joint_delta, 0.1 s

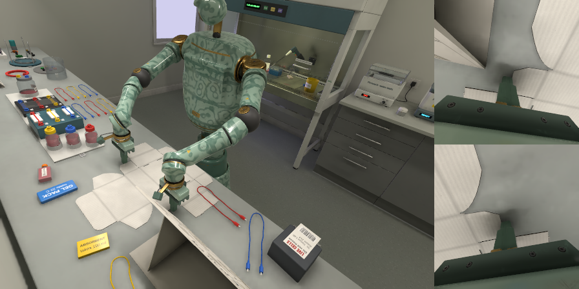R joints 73 -2 -90 42 98 -89 72, 555 -24 13, 0 -2 -100, 1 -100 2, 0. L joints 80 38 -104 61 110 -75 47, 555 333 13, -1 1 -100, 1 -100 -1, 0. Torso joints 351. Base. Camera 934 787 705, -66 -51 -55, -68 72 13

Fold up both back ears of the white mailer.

R500500501503500503500500 L500498501501502502500500 B500500500
